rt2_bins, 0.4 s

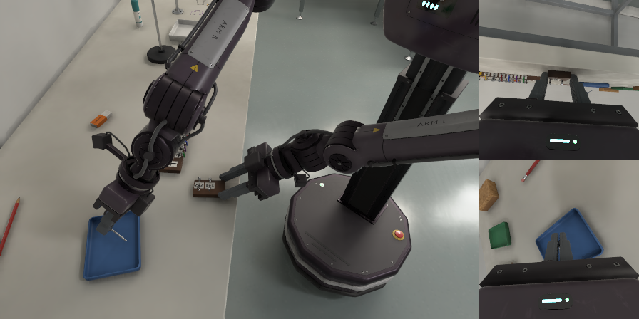R 788 -275 48, 58 -22 -78, -78 -41 -47, 2. L 551 -192 18, 56 -60 -57, 73 68 0, 39. Camera 843 102 583, -49 -43 -75, -68 74 2

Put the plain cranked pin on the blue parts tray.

0 128 128 114 129 127 129 248 128 128 128 128 128 128 185
